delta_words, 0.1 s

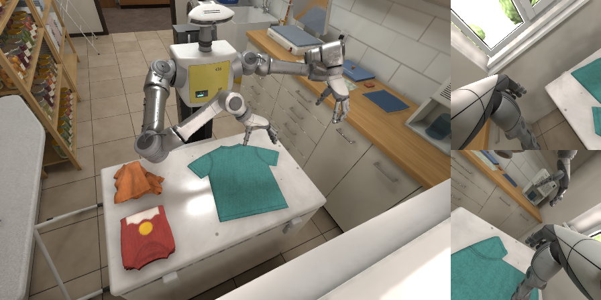R 198 643 639, 16 97 -16, 98 -14 14, 104, tips 9 -10 133, 25 112 135, 7 113 135, -11 113 131. L 477 533 729, 0 100 0, -41 0 91, 104, tips 9 10 133, 25 -112 135, 6 -113 135, -11 -113 131. Base. Camera 829, 6 74 66, 100 -9 0

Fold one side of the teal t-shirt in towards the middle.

R left 11 down 10 away 23 tipaway 7 cw 2 tipleft 6t500500500i500500500m500500500r500500500 L right 0 tipaway 0 B500500500
